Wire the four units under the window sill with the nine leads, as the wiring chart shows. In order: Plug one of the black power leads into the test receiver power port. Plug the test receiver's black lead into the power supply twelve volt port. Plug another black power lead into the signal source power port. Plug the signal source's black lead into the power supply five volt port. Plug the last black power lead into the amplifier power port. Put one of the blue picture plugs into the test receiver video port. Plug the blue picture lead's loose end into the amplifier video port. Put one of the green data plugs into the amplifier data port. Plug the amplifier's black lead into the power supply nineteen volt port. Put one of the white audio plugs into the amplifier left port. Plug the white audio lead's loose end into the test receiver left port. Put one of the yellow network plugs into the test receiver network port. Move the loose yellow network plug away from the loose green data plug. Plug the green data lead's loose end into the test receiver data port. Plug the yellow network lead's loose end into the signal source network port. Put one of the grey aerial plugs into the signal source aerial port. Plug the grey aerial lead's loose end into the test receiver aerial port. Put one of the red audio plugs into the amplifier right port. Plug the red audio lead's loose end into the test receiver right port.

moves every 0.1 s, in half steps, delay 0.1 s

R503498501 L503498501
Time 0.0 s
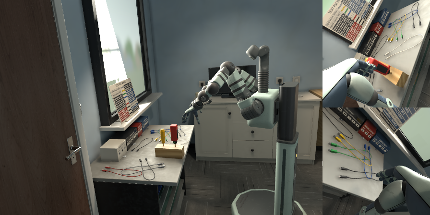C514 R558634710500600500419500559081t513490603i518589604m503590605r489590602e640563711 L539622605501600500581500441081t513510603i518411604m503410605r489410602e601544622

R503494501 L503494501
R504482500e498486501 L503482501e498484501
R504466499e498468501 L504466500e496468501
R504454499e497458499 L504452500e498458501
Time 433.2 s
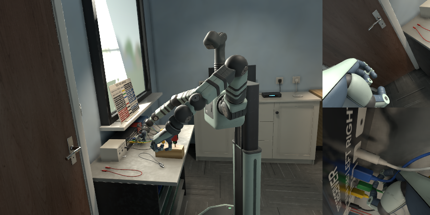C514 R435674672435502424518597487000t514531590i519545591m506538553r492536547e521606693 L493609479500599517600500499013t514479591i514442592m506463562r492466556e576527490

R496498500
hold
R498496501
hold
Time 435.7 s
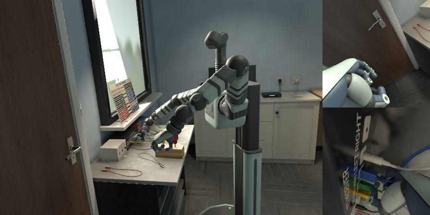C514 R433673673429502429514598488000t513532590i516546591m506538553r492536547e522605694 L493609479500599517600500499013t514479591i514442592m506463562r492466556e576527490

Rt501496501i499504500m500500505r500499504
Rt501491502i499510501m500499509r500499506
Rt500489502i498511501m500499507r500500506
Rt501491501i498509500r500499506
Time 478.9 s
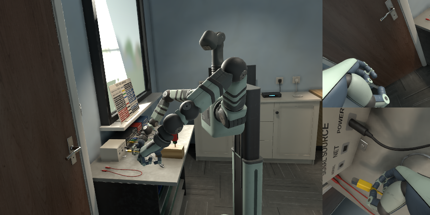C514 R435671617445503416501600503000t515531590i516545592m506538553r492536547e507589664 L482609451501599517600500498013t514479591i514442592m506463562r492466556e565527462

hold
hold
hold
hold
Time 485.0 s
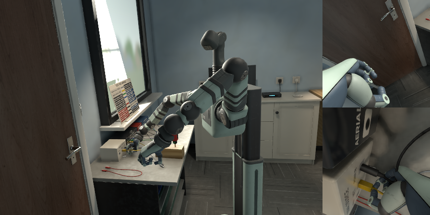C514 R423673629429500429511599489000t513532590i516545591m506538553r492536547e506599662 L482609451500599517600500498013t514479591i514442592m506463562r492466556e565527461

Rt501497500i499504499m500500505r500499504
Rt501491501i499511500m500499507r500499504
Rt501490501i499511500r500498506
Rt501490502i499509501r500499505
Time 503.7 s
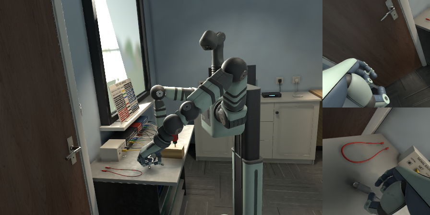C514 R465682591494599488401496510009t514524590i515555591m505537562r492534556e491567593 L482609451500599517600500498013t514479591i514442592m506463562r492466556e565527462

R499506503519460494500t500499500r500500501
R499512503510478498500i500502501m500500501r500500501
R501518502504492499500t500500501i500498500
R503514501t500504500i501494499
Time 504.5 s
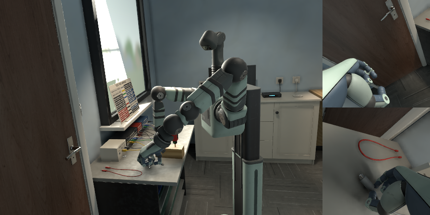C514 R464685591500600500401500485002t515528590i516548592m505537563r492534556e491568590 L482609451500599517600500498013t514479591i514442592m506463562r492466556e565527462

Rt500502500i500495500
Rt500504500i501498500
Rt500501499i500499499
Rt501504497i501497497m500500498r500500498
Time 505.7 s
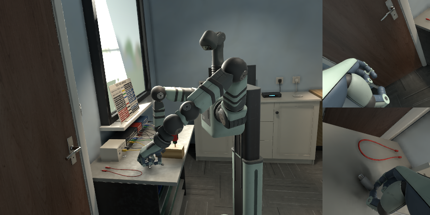C514 R464685591500600500401500485000t515530590i516544592m505537556r492534550e491568590 L482609451500599517600500498013t514479591i514442592m506463562r492466556e565527462

hold
Rm500501498r500501498
hold
R502500499
R503498481496504500500
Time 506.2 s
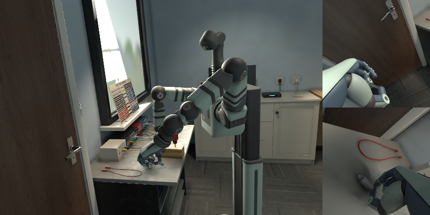C514 R464685591500600500401500485000t515531591i516544592m505537553r492535548e491568590 L482609451500599517600500498013t514479591i514442592m506463562r492466556e565527462

R506498461491508499500t501506497m500500499r500501499e500500500
R505498453489510500500e496500512
R505498453489510500500
R507498452487510499500
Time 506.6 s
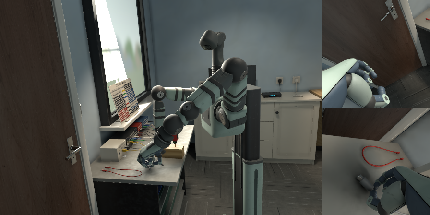C514 R465685584500600494401500490000t515530591i516544592m505538553r492536547e491568591 L482609451500598517600500498013t514479591i514442592m506463562r492466556e565527462

R506498450487510499500
R507500452489510500500
R506500461491508499500r500501500
R506498476t500503498i500498498m500500502r500500502
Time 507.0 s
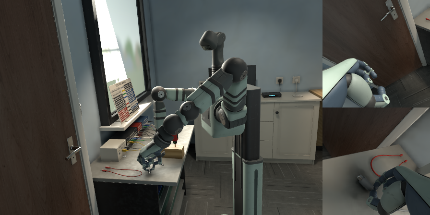C514 R466685573500599485400500497000t515530591i516544592m505538552r492536547e492569588 L482609451500599517600500498013t514479591i514442592m506463562r492466556e566527462

R501498493498502501500t500498499i499505499m500500505r500498505
Rt500494501i499510500m500498507r500498506
Rt500493501i498510500m500499507
Rt500495501m500500505r500500504
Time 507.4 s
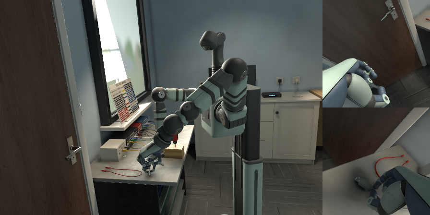C514 R466685569500599483400500500004t515527591i515551591m505536558r492534552e492569587 L482609451500599517600500498013t514479591i514442592m506463562r492466556e566527462

Ri499502500m500501503
hold
Rm500500501
hold
R503500503496500500500
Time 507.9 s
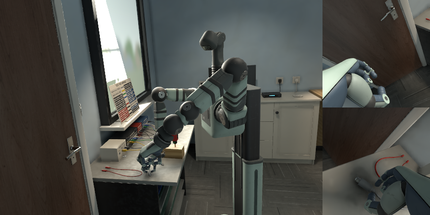C514 R466685569500599483400500500009t514524591i515555591m505537562r492534555e492569587 L482609451500599517600500498013t514479591i514442592m506463562r492466556e566527462

R501498504482500499500
R500494506468500500500
R501494508461500500500
R501494508463500500500
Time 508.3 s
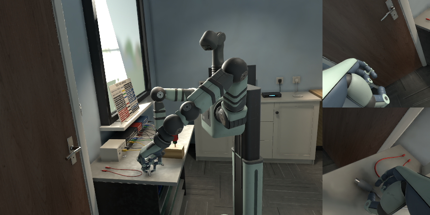C514 R466684569500596471400500500009t514524591i515555591m505537562r492534555e490570593 L482609450500598517600500498013t514479591i514442592m506463562r492466556e566527462

R501494504478500500500
R501496502
hold
hold
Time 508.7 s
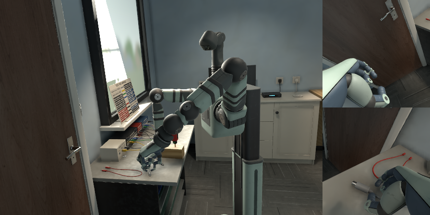C514 R466683569500589455400500499009t514524591i515555591m505537562r492534555e488573599 L482609451500599517600500498013t514479591i514442592m506463562r492466556e566527462

R504508499491492499500
R505514496487484499500
R504510499491488499500
R500502500496496501500
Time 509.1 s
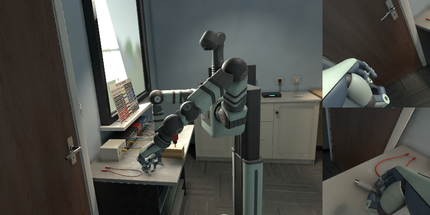C514 R467685568504587451400500493009t515524591i515555591m505537562r492534555e487577600 L482609451500598517600500498013t514479591i514442592m506463562r492466556e566527462

R503498501
R503498501
hold
hold
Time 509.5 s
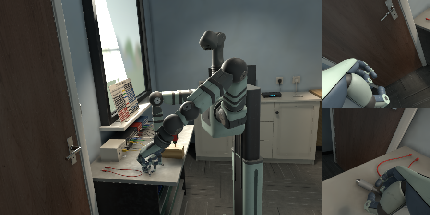C514 R467685568504586450400500492009t515524591i515555591m505537562r492534555e487578601 L482609451500598517600500498013t514479591i514442592m506463562r492466556e566527462

hold
R501502502
R503504501
hold
R501502502
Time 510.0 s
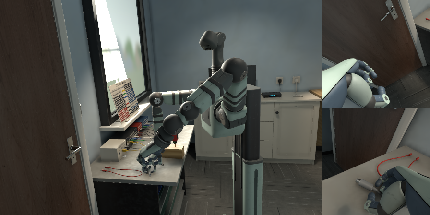C514 R467686568504586450400500492009t515524591i515555591m505537562r492534555e487579601 L482609451500599517600500498013t514479591i514442592m506463562r492466556e566527462

R501504502
Rt500503500i501497500
Rt500504500i501495500
hold
Rt499503500i500495500
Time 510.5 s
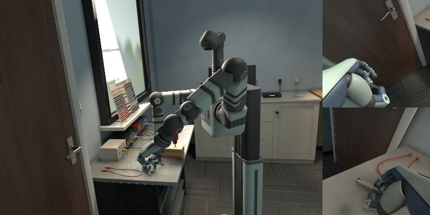C514 R467686568504586450400500492006t515526590i515552591m505537562r492534555e487579601 L482609451500599517600500498013t514479591i514442592m506463562r492466556e565527462

Ri500495500
Rt499502500
R501504504t499503500i500496500
Rt499500500i500499500
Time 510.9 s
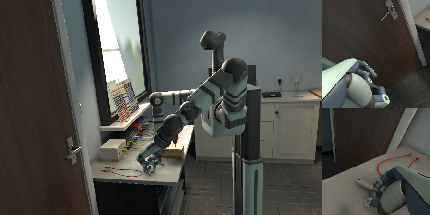C514 R467686568504586450400500492001t515528590i515547591m505537562r492534555e487579601 L482609451500599517600500498013t514479591i514442592m506463562r492466556e565527462

Rt500502499i501498499m500500499r500500499
Rt500504497i501496497m500500497r500500497
hold
R501502502t499505498i500495498m500500497
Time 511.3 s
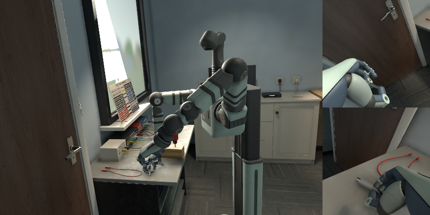C514 R467686568504586450400500492001t516528590i516546591m505537561r492534554e487579601 L482609451500598517600500498013t514479591i514442592m506463562r492466556e565527462

Rm500500497r500500498
Rr500500498
R503502501t500505499i501496499m500500497r500500498
Rr500500498
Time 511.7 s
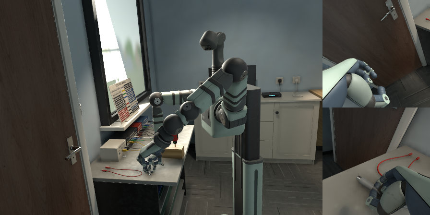C514 R467686568504586450400500492000t516529589i516544590m506537557r492534551e487579601 L482609451500599517600500498013t514479591i514442592m506463562r492466556e565527462

R501504502
R501504502m500500498r500501498
hold
hold
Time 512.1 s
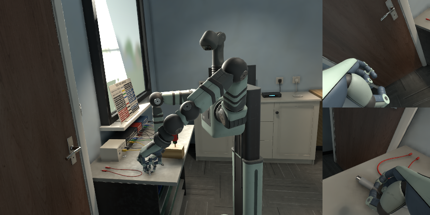C514 R467686568504586450400500492000t516530589i517544591m506537555r492535549e487579601 L482609451500599517600500498013t514479591i514442592m506463562r492466556e565527462

R500494500504502499500t499506498i500495498m500501498r500501499
R500486500506508500500r500501499
R496482500504518500500t500505498
R493482503504528500500t501503499i501497498
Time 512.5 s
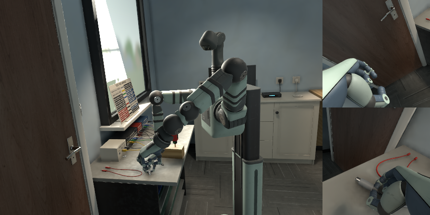C514 R466685568502588452400501496000t514530590i516544591m506538553r492536547e487577600 L482609451501599517600500498013t514479591i514442592m506463562r492466556e565527462

R488486507502540499500i501497499m500500502r500500501e507478480
R480488508502548499500r500499501e509488468
R476488510502556499500t500504499i500496498e509498464
R470486516500564500500t500505498i500495497e506512467
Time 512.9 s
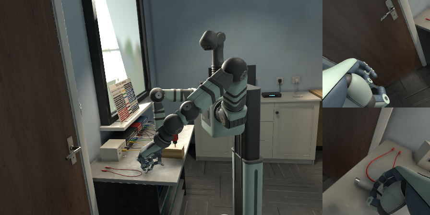C514 R461682570485588456406501534000t515530590i516545592m506538554r492535548e489572594 L482609451500599517600500498013t514479591i514442592m506463562r492466556e566527462

R465486527500568500500i501494497m500500499r500501499e501524480
R464488538500570500500t501506497
R465492546499570498500i501493496
R463494552497570497500t501507497m500500499
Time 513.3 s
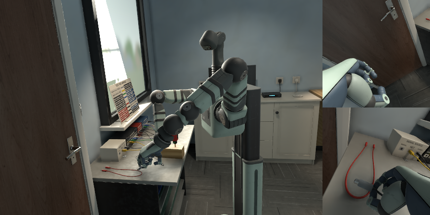C514 R454679576468588466430502571000t514530590i516544592m506538554r492536547e489575592 L482609451501598517600500498013t514479591i514442592m506463562r492466556e565527462

R465494553497564499500t501506498i501494497
R470494553499556498500t501504499i501496498
R473494556497550499500t501503499i501497498m500500501r500499501
R476494557497548499500m500500502
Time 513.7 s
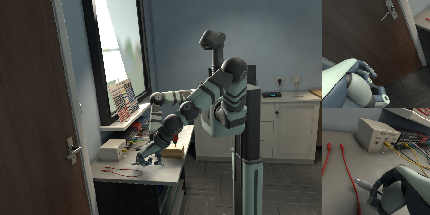C514 R446678588457588482470505595000t514530590i516544592m506538553r492536547e488578594 L482609451501599517600500498013t514479591i514442592m506463562r492466556e565527462

R478496554497542499500r500499502
R480496547498536501500m500499502
R488496530500524500500
hold
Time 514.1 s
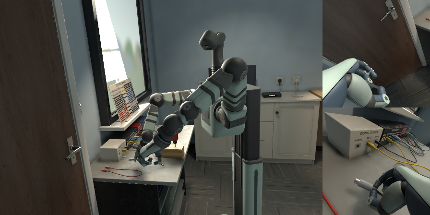C514 R441677599453588495501507600000t514530590i516545592m506537555r492535549e487581598 L482609451501599517600500498013t514479591i514442592m506463562r492466556e566527462

R501498504
hold
hold
R502500506 B500501500
R504500511 B501502501
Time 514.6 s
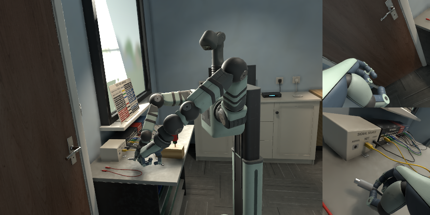C514 R441677599453588495502506600000t514530590i516545592m506537556r492535549e487581598 L482609451500598517600500498013t514479591i514442592m506463562r492466556e566527462

R507498519498502501500 B503504503
R508498525 B504506505
R509500529500502500500 B505508506
R513498532 B505510506
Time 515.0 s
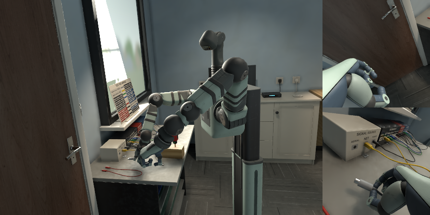C514 R440677600453588495502507600000t514530590i516545592m506537556r492535549e486580599 L482609447500599517600500499013t514479591i514442592m506463562r492466556e566527460

R515498537500504500500 B506511507
R518498545 B507512508
R517498547500504500500 B507512508
R517500547500504500500 B507513508
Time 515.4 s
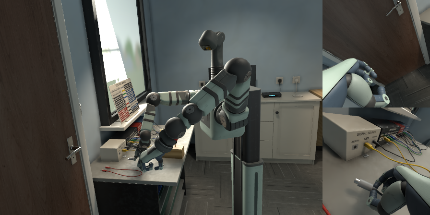C514 R441677600453588495502507600000t514530590i516545592m506537556r492535549e482578597 L483609440500598517600500501013t514479591i514442592m506463562r492466556e566527454

R517498547500504500500 B507513509
R517498547 B508513509
R518500545500502500500 B507513508
R517500543500504500500 B507512508
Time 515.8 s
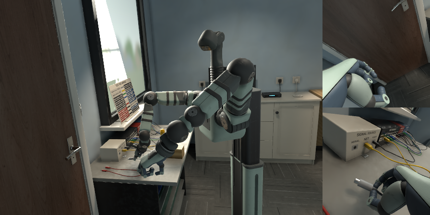C514 R441677600453588495502507600000t514530590i516545592m506537556r492535549e479577596 L484609431499598517600500504013t514479591i514442592m506463562r492466556e567527447

R514498540500504500500 B506510507
R512498534 B505509506
R510500530500502500500 B504508505
R509500522 B503506504
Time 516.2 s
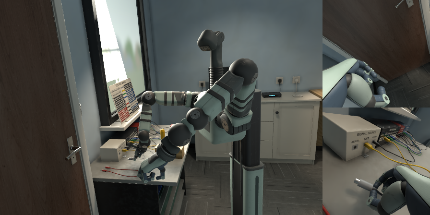C514 R441677600453588495502507600000t514530590i516545592m506537556r492535549e476575594 L485609423499598517600500506013t514479591i514442592m506463562r492466556e567527441

R508500514 B502504503
R504498509
hold
hold
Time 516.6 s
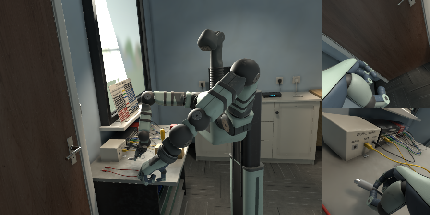C514 R441677600453588495501506600000t514530590i516545592m506537556r492535549e475575593 L486609421499598517600500507013t514479591i514442592m506463562r492466556e568527440

hold
R502500499
hold
hold
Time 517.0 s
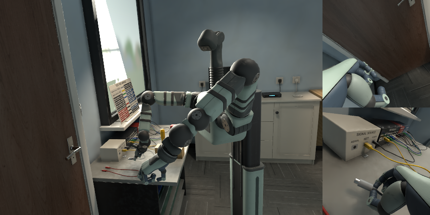C514 R441677600453588495501506600000t514530590i516545592m506537556r492535549e475575593 L485609422499599517600500507013t514479591i514442592m506463562r492466556e568527440

hold
R500500504500502500500
R489500522500514500500
R477498539499526498500
R468500549499534498500
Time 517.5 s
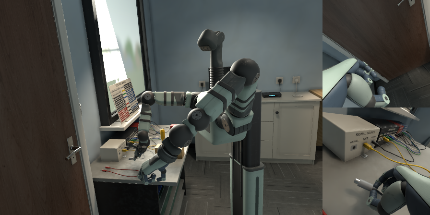C514 R440677602453588497506506600000t514530590i516545592m506537556r492535549e475575594 L486609422499599517600500507013t514479591i514442592m506463562r492466556e568527440

R465500553499536498500
R469500551500532500500
R473500545500526500500
R476500538500516500500
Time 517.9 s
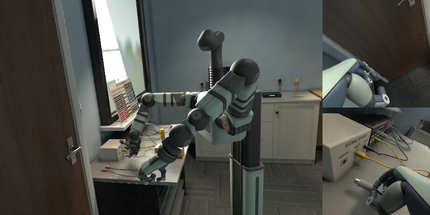C514 R432677614455589510534507594000t514530590i516545592m506537556r492535549e475580596 L485609422499599517600500507013t514479591i514442592m506463562r492466556e568527440

R480500532500508500500
R488500520
hold
hold
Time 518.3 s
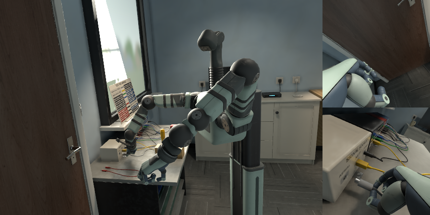C514 R428678620456589512539507592000t514530590i516545592m506537556r492535549e475582597 L485609422499599517600500507013t514479591i514442592m506463562r492466556e568527440

hold
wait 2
R504498499
hold
hold
